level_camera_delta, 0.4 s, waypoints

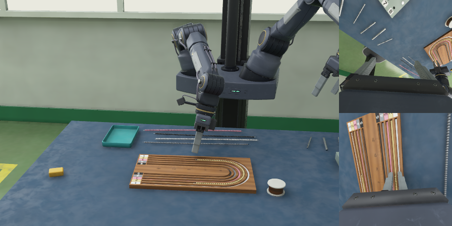R 83 626 1234, -24 94 -25, 8 28 96, 13. L 524 449 1306, -33 93 17, -77 -16 -61, 110. Camera 1494, 0 37 93, 100 1 0

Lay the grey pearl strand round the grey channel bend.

R378485595519499483500 L500500500
